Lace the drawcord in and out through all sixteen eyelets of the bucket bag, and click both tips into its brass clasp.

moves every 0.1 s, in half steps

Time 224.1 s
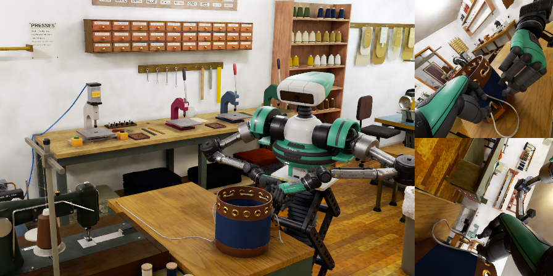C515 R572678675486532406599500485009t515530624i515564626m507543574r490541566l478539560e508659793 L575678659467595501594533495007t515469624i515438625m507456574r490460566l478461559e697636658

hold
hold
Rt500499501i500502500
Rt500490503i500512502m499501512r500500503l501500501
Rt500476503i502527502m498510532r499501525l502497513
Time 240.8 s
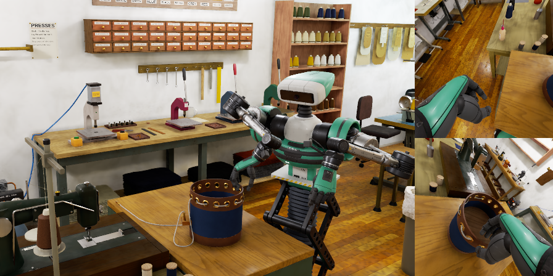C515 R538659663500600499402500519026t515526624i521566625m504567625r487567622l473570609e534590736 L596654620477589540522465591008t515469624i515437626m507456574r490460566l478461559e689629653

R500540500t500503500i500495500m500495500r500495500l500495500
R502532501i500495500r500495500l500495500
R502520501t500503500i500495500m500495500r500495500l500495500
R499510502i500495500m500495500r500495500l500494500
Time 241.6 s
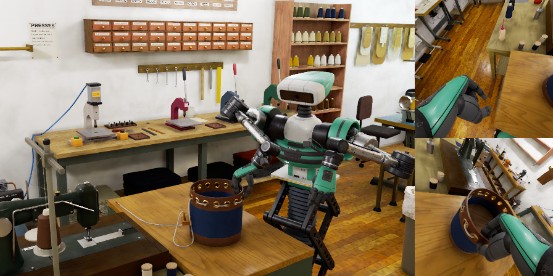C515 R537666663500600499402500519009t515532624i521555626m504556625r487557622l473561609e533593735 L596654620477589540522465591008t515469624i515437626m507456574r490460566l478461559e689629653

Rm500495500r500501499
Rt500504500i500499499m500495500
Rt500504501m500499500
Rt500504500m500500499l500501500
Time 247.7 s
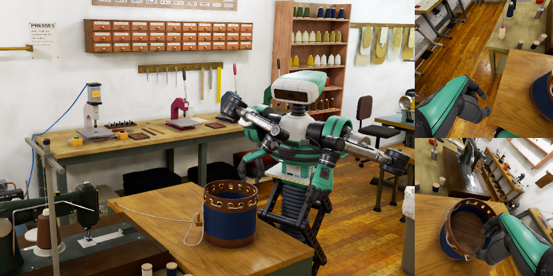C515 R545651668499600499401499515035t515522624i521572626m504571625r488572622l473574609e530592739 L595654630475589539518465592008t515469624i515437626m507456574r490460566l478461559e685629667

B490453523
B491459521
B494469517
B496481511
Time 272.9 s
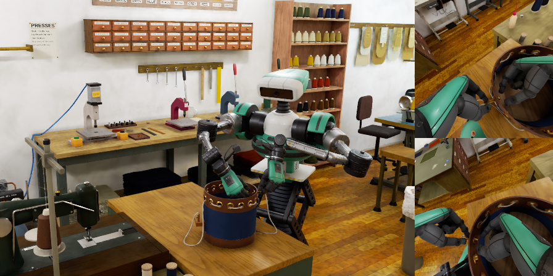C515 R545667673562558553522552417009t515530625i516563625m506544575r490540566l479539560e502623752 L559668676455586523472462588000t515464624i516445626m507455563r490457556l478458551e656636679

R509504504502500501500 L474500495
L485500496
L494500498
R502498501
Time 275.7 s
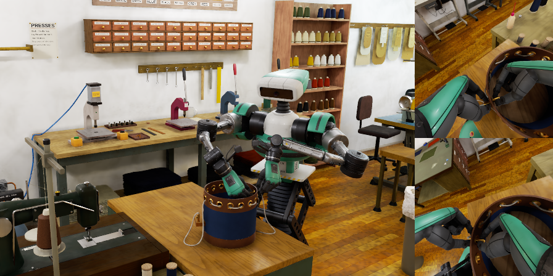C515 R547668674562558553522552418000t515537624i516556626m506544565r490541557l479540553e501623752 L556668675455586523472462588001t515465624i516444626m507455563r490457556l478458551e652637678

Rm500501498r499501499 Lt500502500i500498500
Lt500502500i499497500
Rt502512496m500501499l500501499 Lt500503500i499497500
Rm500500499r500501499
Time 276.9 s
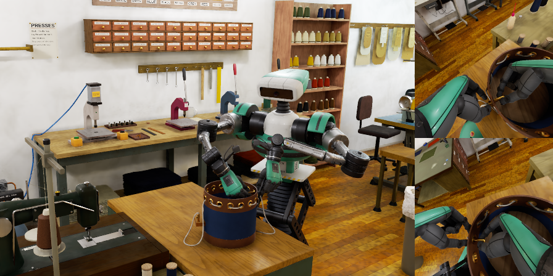C515 R545667673562558553522552418000t515537624i516556626m507545563r490542556l478542551e502623752 L557668675455586523472462588005t515468624i516438626m506457570r490459564l478460558e654636678

R473498492 L510490500m500500502r500500501l501500501
R476494492 L511488498m500500502r500501501
R479494491 L510488497m500500502l501500501
R479496494 L510486497m500499502r500501501
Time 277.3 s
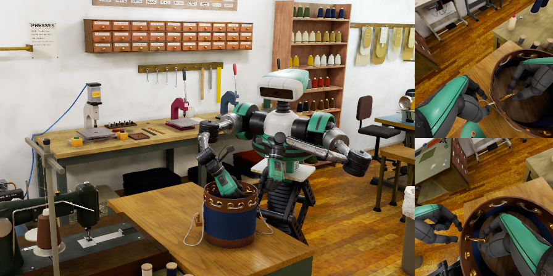C515 R539667671562558553522552418000t515537624i516556626m507545563r490542556l478542551e504623750 L559665675455586523472462588005t515468624i516438626m506457573r490459565l479460559e655635679

R484498495 L507490500
L503494500
L500498500
hold
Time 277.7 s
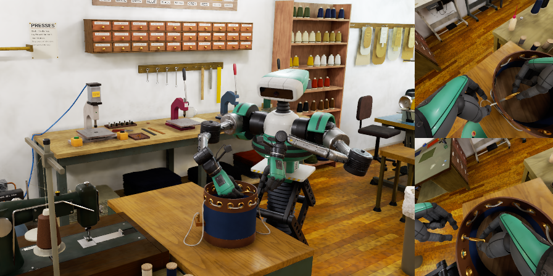C515 R537666671562558553522552418000t515537624i516556626m507545563r490542556l478542551e505623749 L560664675455586523472462588006t515468624i516438626m506456574r490460566l479460559e656635679

hold
hold
hold
R484494495 Lt500501500
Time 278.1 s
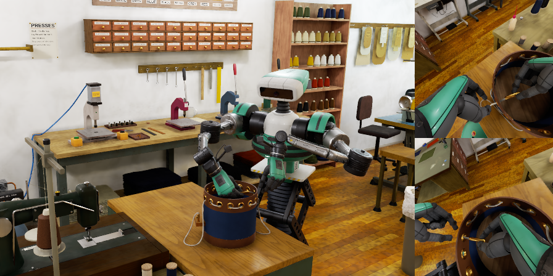C515 R537666671562558553522552418000t515537624i516556626m507545563r490542556l478542551e505623749 L560664675455586523472462588006t515468624i516438626m506456574r490460566l479460559e656635679

R473488492501502498500 L500496500500502500500t500502500i500499499
R484482498510514497500 L495486496498516496500
R500480510516528495500e462482527 L488474493496532492500e489480494
R507478520522538491500 L481464495496542489500i499499500
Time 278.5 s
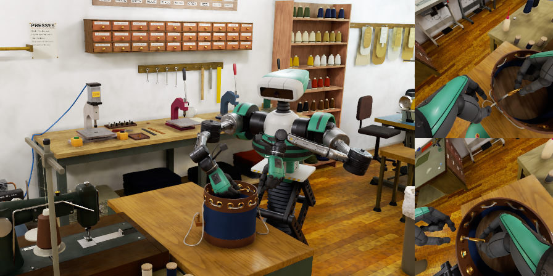C515 R534663670568554550514557419000t515537624i516556626m507545563r490542556l478542551e504622750 L559661674460588527482464592008t515469624i516438625m506456574r490460566l479460559e655633678

R509476524524544491500 L477460497496548489500
R511478526524546491500 L473462499496550489500
R512476527523546490500 L474462498494550491500
R513476530523546490500e451474561 L476462499493550492500
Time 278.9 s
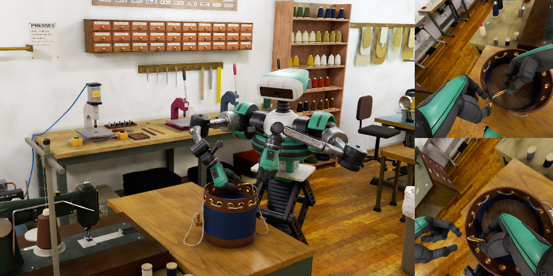C515 R537658675585541533494570429000t515537624i516556626m507545563r490542556l478542551e491618762 L554654674479591535513467594008t515469624i515437625m506456574r490460566l479460559e649629677

R514476531520546490500e458468559 L474466501493550492500
R514476531517544490500 L476470502495546494500
R512480527516540492500 L478474503494542495500
R508486519512526494500 L485490506495528496500
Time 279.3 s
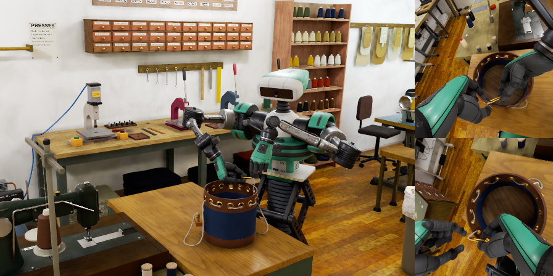C515 R540653680594532508478579444000t515537624i516556626m507545563r490542556l478542551e483612774 L550647674496593535542470585008t515469624i515437625m506456574r490460566l479460559e642626676

R506492509506514495500 L494508508497514498500
L500522507500506500500
L500526507
L501516506
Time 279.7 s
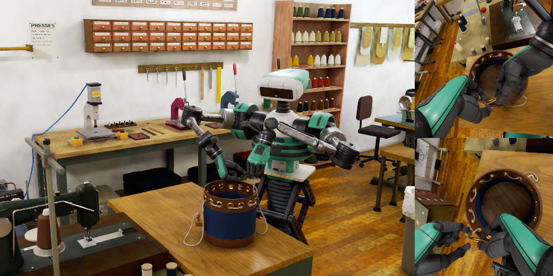C515 R540652681595530503476582447000t515537624i516556626m507545563r490542556l478542551e482611777 L549650675499594535548470582008t515469624i515437625m506456574r490460566l479460559e642627676

hold
hold
Rt503513496i502488496r500501500 L499500502
hold
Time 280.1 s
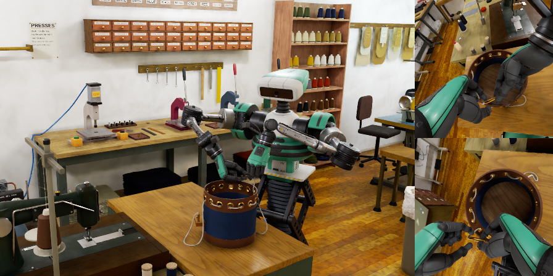C515 R541652681595530503476582447000t515537624i516556626m507545563r490543556l478542551e482611777 L549651676499594535548470583008t515469624i515437625m506456574r490460566l479460559e642628676

hold
hold
hold
Lt500495500i500504500
hold
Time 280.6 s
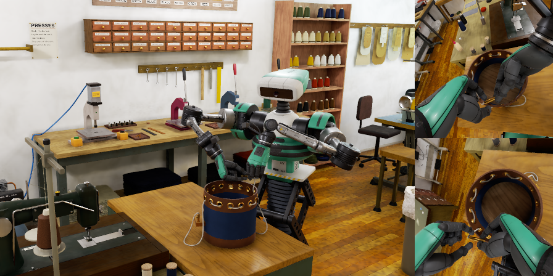C515 R541652681595530503476582447000t516538624i516557626m507545563r490543556l478542551e482611777 L549651676499594535548470583005t515467624i515439625m506456574r490460566l479460559e642628676

L500498500i500504500
Lt500496500i501504500
Lt500496500i501504500
Lt500496500i501505500
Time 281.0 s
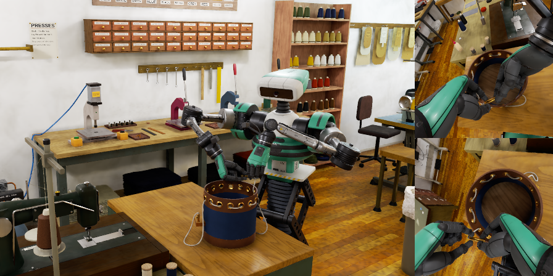C515 R541652681595530503476582447000t516538624i516557626m507545563r490543556l478542551e482611777 L549651676499594535548470583000t515463625i516442626m506456574r490460566l479460559e642628676

Lt500498499i500502499
Lt501494498i501506498m500500498r500500499l500500499
Lt501490496i501510496m500500497r500500497l500500497
Lm500500497
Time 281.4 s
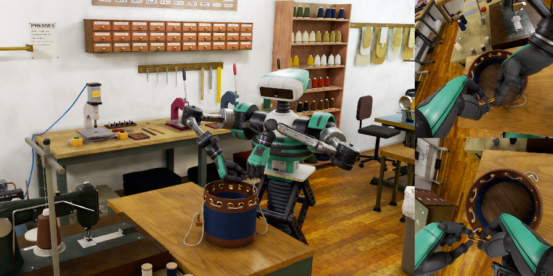C515 R541652681595530503476582447000t516538624i516557626m507545563r490543556l478542551e482611777 L549651676499594535548470583000t515462624i516443625m506456572r490460564l479460557e642628676

Lm500500497r500500497
Lm500500497r500500497l501499498
Lm500500497l501499498
Lm500500497r500500497l501499498
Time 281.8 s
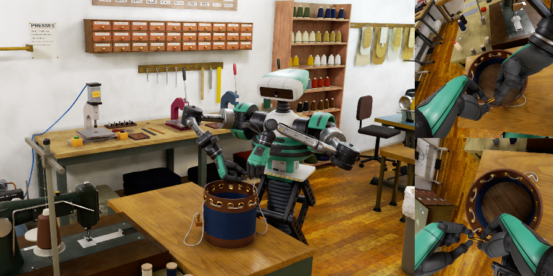C515 R541652681595530503476582447000t516538624i516557626m507545563r490543556l478542551e482611777 L549651676499594535548470583000t515462624i516443625m506456569r490460561l479460555e642628676

Li502510497m500500497r500499497l500500498
hold
Lm500500497r500499497l500500498
hold
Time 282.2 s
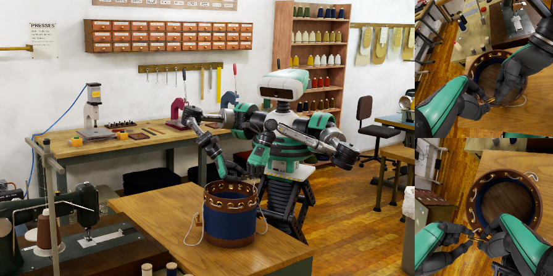C515 R541652681595530503476582447000t516538624i516556626m507545563r490543556l478542551e482611777 L549651676499594535548470583000t515462624i516443626m507456566r490459558l479460553e642628676

hold
Lm500499497r500499499l500499499
hold
hold
Rt501512496i502487495 L502498501i501510496r499499499
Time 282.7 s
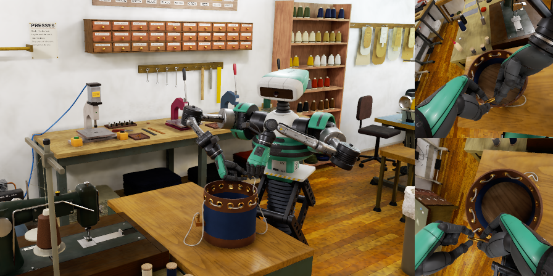C515 R541652681595530503476582447000t516538624i516556626m507545563r490543556l478542551e482611777 L549651676499594535548470583000t515462624i517443626m507455563r490458556l478458551e642628676

hold
hold
hold
Rt501509497i501491497
Rt500503499i500497499
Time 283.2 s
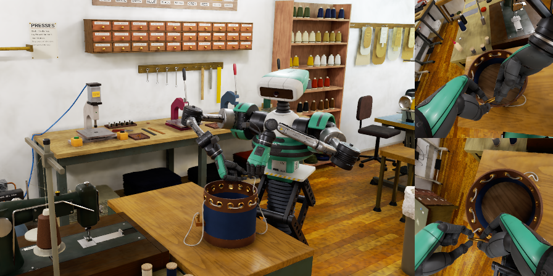C515 R541652681595530503476582447000t515537624i516556626m507545563r490543556l478542551e482611777 L549651676499594535548470583000t515462624i516443625m507455562r490458556l478458551e642628676

Rt500499500i500501500
Rt500499500i500501500
Rt500498500i500502500
Rt500498500i499502500
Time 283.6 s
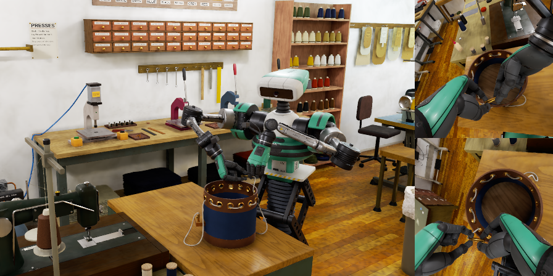C515 R541652681595530503476582447002t515535625i516558626m507545563r490543556l478542551e482611777 L549651676499594535548470583000t515462624i516443625m507455562r490458556l478458551e642628676

Rt500495500i499506500m500500502r500499501l500499501
Rm500501504r500500503
Rm500499506r500499504l501498505
Ri500501500m500497506r500497505l501499504
